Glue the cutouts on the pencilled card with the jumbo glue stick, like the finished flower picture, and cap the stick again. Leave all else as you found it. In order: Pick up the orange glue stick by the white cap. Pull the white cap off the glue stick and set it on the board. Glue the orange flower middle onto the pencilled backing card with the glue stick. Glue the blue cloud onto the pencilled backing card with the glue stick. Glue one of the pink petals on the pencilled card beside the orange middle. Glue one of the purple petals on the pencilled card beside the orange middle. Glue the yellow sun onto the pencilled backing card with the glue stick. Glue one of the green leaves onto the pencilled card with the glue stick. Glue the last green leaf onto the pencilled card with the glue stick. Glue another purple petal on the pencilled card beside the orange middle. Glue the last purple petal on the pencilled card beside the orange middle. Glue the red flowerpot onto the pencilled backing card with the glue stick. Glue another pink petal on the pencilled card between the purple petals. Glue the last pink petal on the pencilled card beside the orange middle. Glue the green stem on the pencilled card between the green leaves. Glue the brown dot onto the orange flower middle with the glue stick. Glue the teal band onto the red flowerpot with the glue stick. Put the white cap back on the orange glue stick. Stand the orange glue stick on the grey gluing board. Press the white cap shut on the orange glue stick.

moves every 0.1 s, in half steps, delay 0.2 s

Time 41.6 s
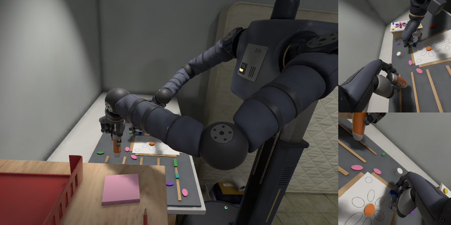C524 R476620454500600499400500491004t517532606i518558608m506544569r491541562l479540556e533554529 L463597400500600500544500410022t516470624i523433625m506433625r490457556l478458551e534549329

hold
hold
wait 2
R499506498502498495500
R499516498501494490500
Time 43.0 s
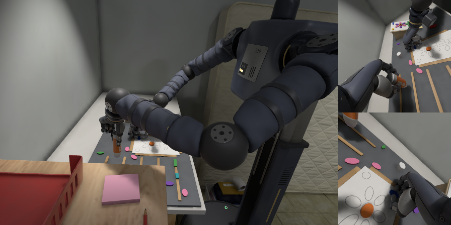C524 R475628455505600500401505489004t517532606i518558608m506544569r491541562l479540556e532555527 L463597400500600500544500410022t516470624i523433625m506433625r490457556l478458551e534549329

R500498500t500497500i500502500
R500496500t500499500i500501500
R500488500t500494501i499508500m500500502r500500502l500500501
R500478500t500496500i499508500l500500502
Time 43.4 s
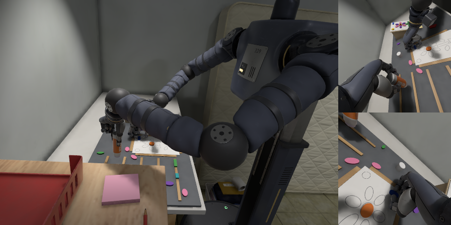C524 R475628455505600500401505489005t517531606i518559608m506544569r491541562l479540556e532555528 L463597400500600500544500410022t516470624i523433625m506433625r490457556l478458551e534549329

R498468492m500500504l500499503
R492462482501498502500r499500502
R483470454499496503500e474500474
R474484430500494504500m500500501r500500502l500500501
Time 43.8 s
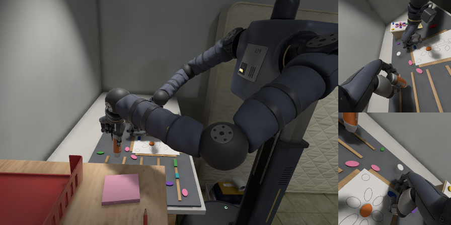C524 R475622454505600500401505489014t517526606i517567608m506543572r491541564l479539558e531554528 L463597400500600500544500410022t516470624i523433625m506433625r490457556l478458551e534549329

R470492418500490504500
R471496420498490505500
R475504436498494505500
R484514456499496503500
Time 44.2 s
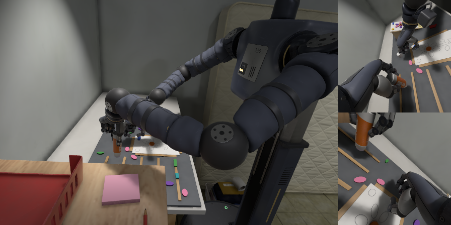C524 R469619439502600500401502483015t517526606i517567608m506543574r490541566l478539559e523557515 L463597400500600500544500410022t516470624i523433625m506433625r490457556l478458551e535549329

R493520479r500499500
R499520494
R500514500
hold
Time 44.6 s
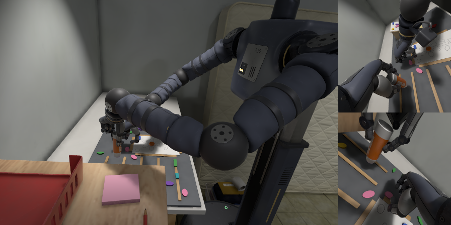C524 R466622431500600500402500481015t517526606i517567608m506543574r490540566l478539559e522560509 L463597400500600500544500410022t516470624i523433625m506433625r490457556l478458551e535549329

R501500502
hold
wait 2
R500506500500498500500
R500514500500496500500e498498501
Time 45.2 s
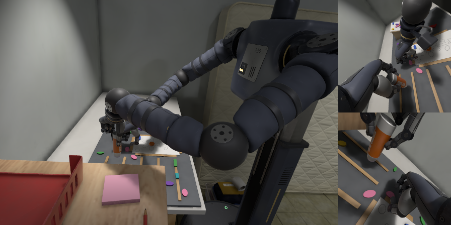C524 R466623431500600500402500481015t517526606i517567608m506543574r490540566l478539559e522560509 L463597400500600500544500410022t516470624i523433625m506433625r490457556l478458551e535549329

R503518501500496500500e498500501
R501518502e502504499
R500516500e503504496
R499512498t500504500i500496500
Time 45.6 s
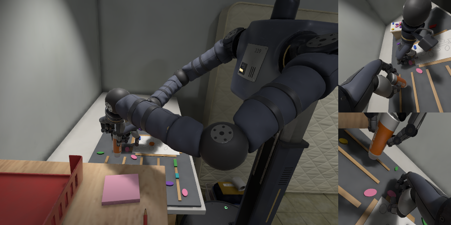C524 R466626431500600500402500479015t517526606i517567608m506543574r490540566l478539559e522560509 L463597400500600500544500410022t516470624i523433625m506433625r490457556l478458551e534549329

Rt500505500i500495500
R502502499i500495500
Rt500503500i501495500
Ri501495500
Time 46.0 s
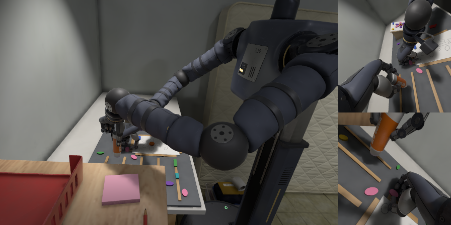C524 R466628431500600500402500478010t517529607i518564608m506543574r490540566l478539559e522561508 L463597400500600500544500410022t516470624i523433625m506433625r490457556l478458551e534549329

Rt500502500i501495500
Rt500499499i500498499
Rm500500498r500501498l501500498
Rt500500499m500500497r500500497
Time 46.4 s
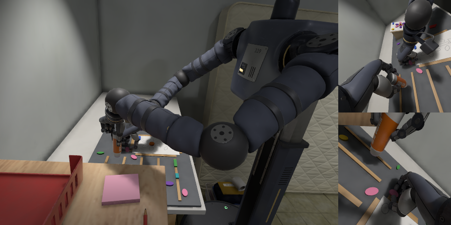C524 R466628431500600500402500478006t517531607i518560609m506543574r490540566l478539559e522561508 L463597400500600500544500410022t516470624i523433625m506433625r490457556l478458551e534549329

Rt500502500i500497499m500500497l501500497
Rm500500497r500501498
R503498501l500501498
R500494500r499501498
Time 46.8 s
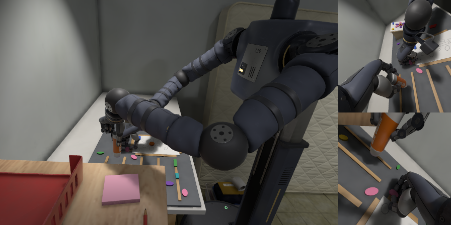C524 R466628431500600500402500478006t517531606i518560608m507544571r491540563l479539557e522561508 L463597400500600500544500410022t516470624i523433625m506433625r490457556l478458551e534549329

R500488500
R500482500
R501476502
R505472504
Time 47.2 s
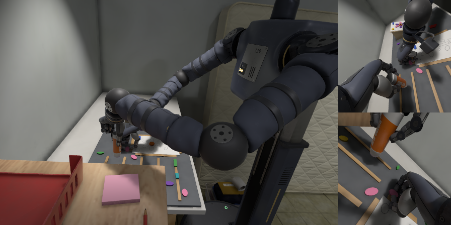C524 R466627431500600500402500478006t517531607i518560608m507544569r490541561l479540555e522561509 L463597400500600500544500410022t516470624i523433625m506433625r490457556l478458551e534549329

R524474523500504500500
R548480544500508500500
R569488562500512500500
R580494572500514500500e547488568
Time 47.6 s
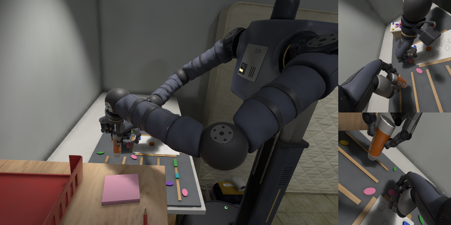C524 R468622433500600500402500480006t517531607i518560608m507544569r490541561l479540555e523559512 L463597400500600500544500410022t516470624i523433625m506433625r490457556l478458551e534549329

R579500570500514500500e546484566
R568502560500512500500e544484553
R547508538502508499500
R522512519
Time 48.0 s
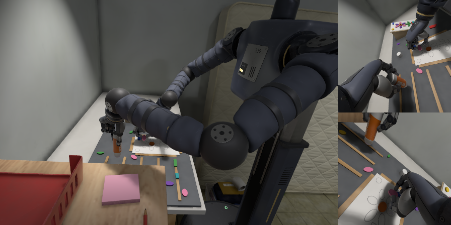C524 R485620447499600499401499489006t517531607i518560608m507544569r490541561l479540555e533557527 L464597400500600500544500410022t516470624i523433625m506433625r490457556l478458551e534549329

R509510508
hold
hold
hold
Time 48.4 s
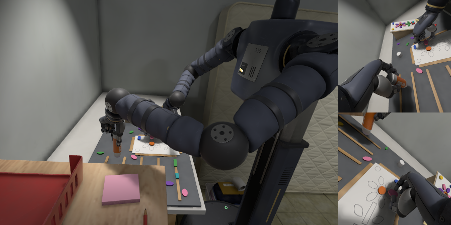C524 R491622453500600500400500493006t517531607i518560608m507544569r490541561l479540555e538556532 L463597400500600500544500410022t516470624i523433625m506433625r490457556l478458551e535549329

hold
R498506501493500495500
R497514504486498492500
R500522504487498493500
R500524504490498494500
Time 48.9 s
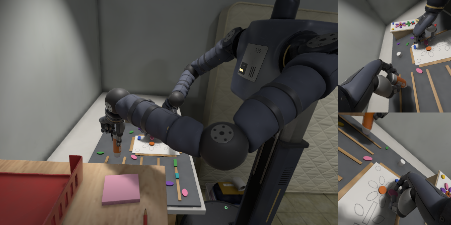C524 R491623453503600495400503492006t517531607i518560608m507544569r490541561l479540555e539554533 L463597400500600500544500410022t516470624i523433625m506433625r490457556l478458551e535549329

R499518503
R500512500
hold
Ri500498499
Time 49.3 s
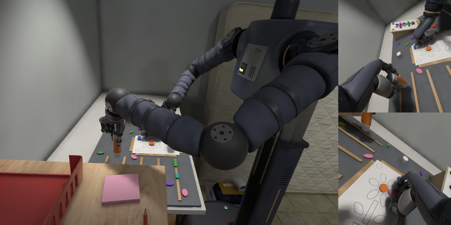C524 R491627454506599491401505491006t517531607i518560608m507544569r490541561l479540555e540554534 L463597400500600500544500410022t516470624i523433625m506433625r490457556l478458551e535549329

Ri500499500
Rt500499500i500501500
R502498499t500498500i500502500
R502494499t500499500i500501500 L501500502
R500484500t500496500i499506500m500500501r500500501l500500501 L505500509
R499474503i499507500m500500503r500500502l500500502 L510500522
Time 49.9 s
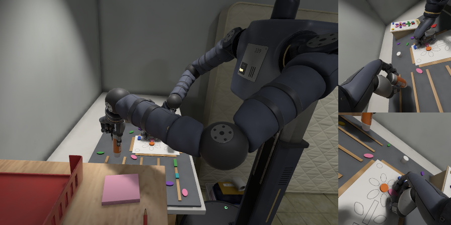C524 R492627454506599491401505491007t517530607i518560608m507544569r490541561l479540555e540555534 L463597400500600500544500410022t516470624i523433625m506433625r490457556l478458551e535549329

R495466507500494500500m500500504 L518500545
R486466517501488502500i500502500r500500502l500500502 L527502565
R478476531502476503500m500500502r500500502 L535502579
R474490540502468503500r500500502 L539502590
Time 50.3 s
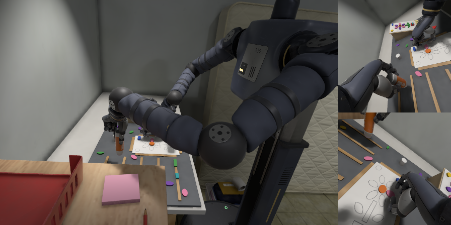C524 R491621455506599491401505488014t517526607i517568608m507543572r490541563l478540557e539550537 L466597407500600500544500410022t516470624i523433625m506433625r490457556l478458551e534550333

R470496544503464505500l501500501 L540502595
R468496545503464505500r500499501 L539502593
R468496545503464505500r500499501 L540502592
R469498543503464505500l500499501 L539504590
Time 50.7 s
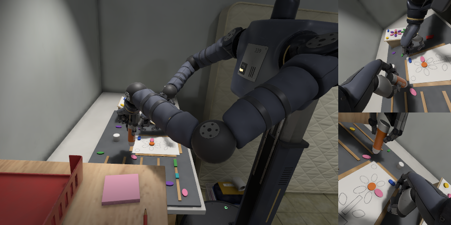C524 R486619462505600494405503468014t517526607i517567608m507543574r490541565l478540558e540543542 L474598424500600500544500410022t516470624i523433625m506433625r490457556l478458551e532553340

R470498544505462504500 L535510579
R470498544505464504500 L528514562
R471502539503468505500 L515520535
R476510534502472503500e480474497 L504522511
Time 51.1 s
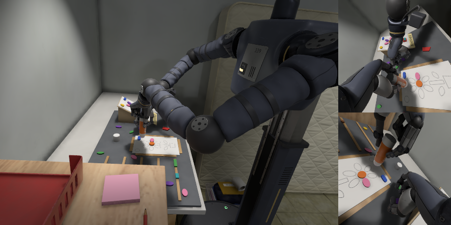C524 R478619474502600499420501440014t517526607i517567608m507543574r490540566l478539559e539532546 L483600445500600500544500410022t516470624i523433625m506433625r490457556l478458551e530556355

R486520520501482502500e480486493 L499514498
R494524506
R500516500 Lt501474490i498513497m500514494
L502498499
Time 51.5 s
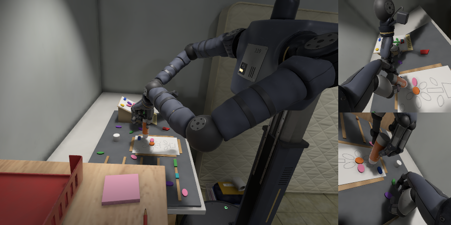C524 R473622480500600500431500427014t517526607i517567608m507543574r490540566l478539560e535529545 L484603448500600500544500410022t516470624i523433625m506433625r490457556l478458551e531558356

R502500499
hold
hold
hold
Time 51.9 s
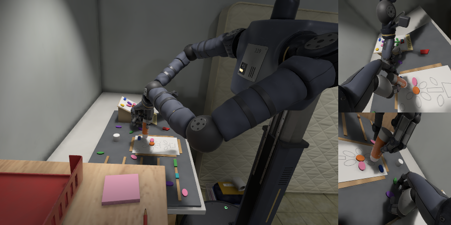C524 R473623480500600500431500427014t517526607i517567608m507543574r490540566l478539560e535529544 L484603448500600500544500410022t516470624i524433626m507433625r490457556l478458551e531558356

R503512501 L500508500
R504524500 L500514500
R503526501 L500518500
R500520500t500505500i500496500 L501520497
R500512500i500495500 L501518497
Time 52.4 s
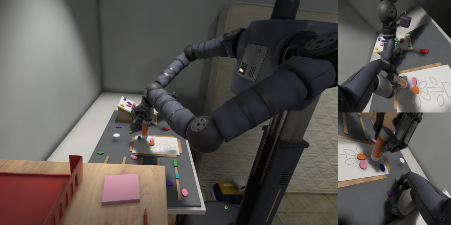C524 R474626480500600500431500427014t517526607i517567608m507543574r490540566l478539560e535531544 L484605448500600500544500410022t516470624i524433626m507433625r490457556l478458551e531558356

R502506499i500495500 L502512499
Ri501495500 L503506498
Rt500501500i501495500 L509502495
Rt500498499i500499499 L512502493
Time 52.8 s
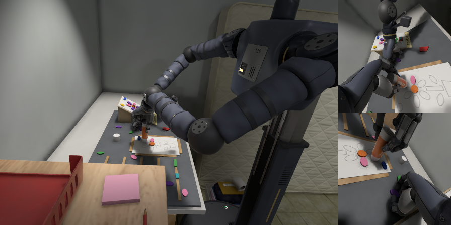C524 R474629480500600500431500427007t517531607i518563608m507543574r490540566l478539560e534532543 L484608448500600500544500410022t516470624i523433626m507433625r490457556l478458551e533560356

Rt500499498i500499498m500500498r500501498l501500498 L512500493
Rt500501498i500497498m500500497r500500497 L509490495
Rt501503499l501500497 L502480495
Ri500498500m500500497r500501497 L489476476
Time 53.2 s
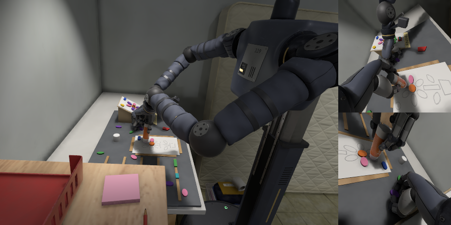C524 R474629480500600500431500427008t517529606i518561608m507543573r490540566l478539559e534532543 L486608447499600500544500410022t515470624i523433626m507433625r490457556l478458551e533561354

R500498500r500501498l500501498 L476484454
R499496498t500501500 L466492436
R499492498 L465500430
R500488500 L474512446
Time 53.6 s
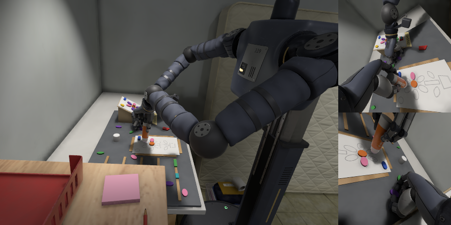C524 R474629480500600500431500427006t518531606i518561608m507543569r490541562l479539556e534532543 L484605442499600500544500410022t515470624i523433626m507433625r490457556l478458551e533559350

R500484500 L485518469
R500480500 L494518490e500498496
R502480499 L499514498
R506482485500496500500 L499508498
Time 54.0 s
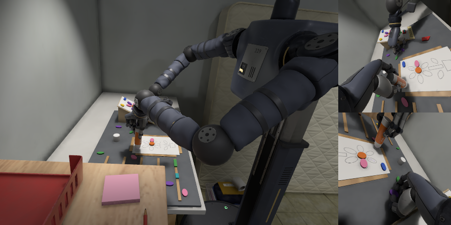C524 R474626480500600500431500427006t518531607i518561608m507543569r490541562l479540556e535531544 L478607430500600500544500410022t515470624i523433626m507433625r490457556l478458551e534558344

R510482469500492500500
R516486454500488500500 L502490499
R518490446500484500500 L502476499
R521492435500482500500 L502458495
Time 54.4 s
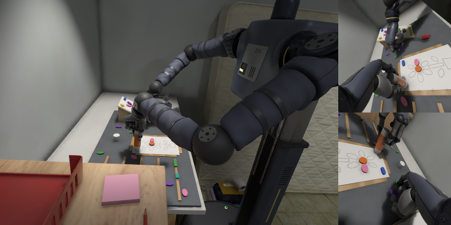C524 R475622476500600500433500425006t518531607i518561608m507543569r490541562l479540556e535530544 L478608430500600500544500410022t515470624i523433626m507433625r490457556l478458551e534557343

R523494427500480500500 L508446486t503474490i498513496m499513495
R524496429500480500500 L520434470
R523498434500482500500 L532426455
R519500444500484500500e475510475 L537422447
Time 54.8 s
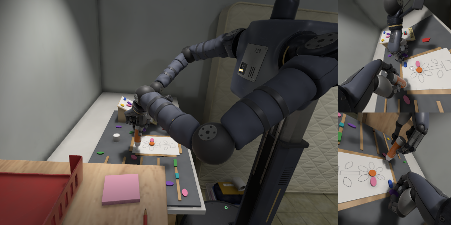C524 R479620463500600500444500417006t518531607i518561608m507543569r490541562l479540556e531533541 L479600428499600500544500410022t516470624i523433626m507433625r490457556l478458551e533555340

R516502454500488500500e478508478 L539420446
R511506471500492500500 L539420446
R507510484 L539420446
L539418446
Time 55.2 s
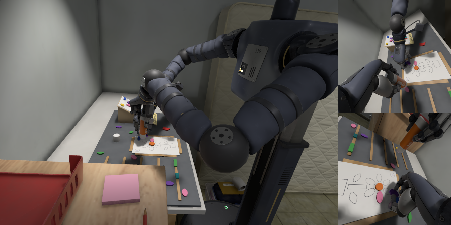C524 R483620450500600500454500411006t518531607i518561608m507543569r490541562l479540556e526536535 L486583417499600500544501410022t516470624i523433626m506433625r490457556l478458551e536549328

L540418445
R500500500 L539418443
L538420444
L534426451
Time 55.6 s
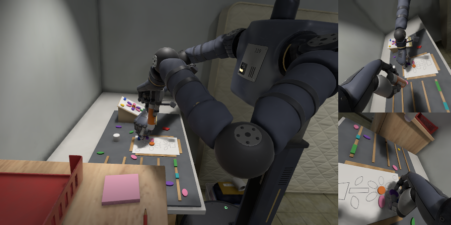C524 R484622448500600500456500410006t518531607i518561608m507543569r490541562l479540556e525537534 L495565405499600500544501410022t516470624i523433626m506433625r490457556l478458551e540541316

L531436457
L522454469
L513472481e509478483
L504488491
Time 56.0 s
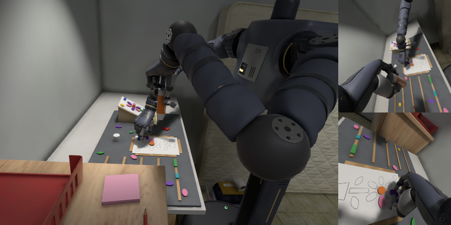C524 R484622448500600500456500410006t518531607i518561608m507543569r490541562l479540556e525537534 L503549394499600500544501410022t516470624i523433626m506433625r490457556l478458551e544533307

hold
L500500500
hold
R500500500
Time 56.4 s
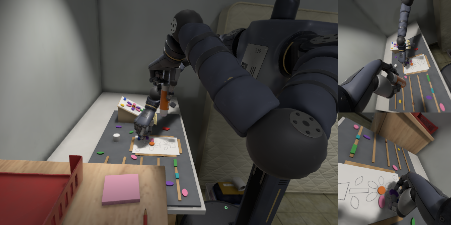C524 R484622448500600500456500410006t518531607i518561608m507543569r490541562l479540556e525537534 L504546391499600500544500410022t516470624i523433626m506433625r490457556l478458551e546530304

R500508500503498498500t499501499i501497498
R502516499507498496500
R502522499507500496500
R502524499
R501518502503500501500
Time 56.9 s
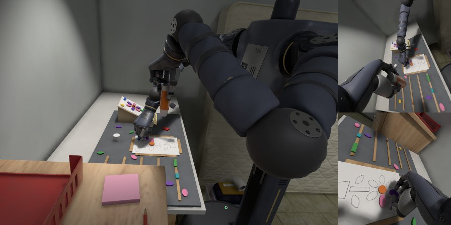C524 R484624448502600503457503410006t518531607i518561608m507543569r490541562l479540556e523538532 L504546391500600500544500410022t516470624i523433626m506433625r490457556l478458551e546530304

R501512502
R500506500500500500500
Ri500498499
R500500500t500501500i500499500
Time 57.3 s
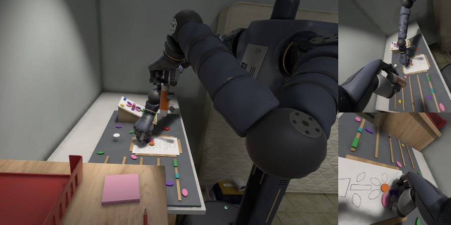C524 R485628448502600505457505410006t518531607i518561607m507543569r490541562l479540556e523540531 L504546392500600500544500410022t516470624i523433626m506433625r490457556l478458551e546530304

R500498500t500499500i500501500 Lt501474490
R500496500t500498500i500502500
R500494500t500499500i500501500
R500484500t500494501i499507500m500500502r500500502l500500501
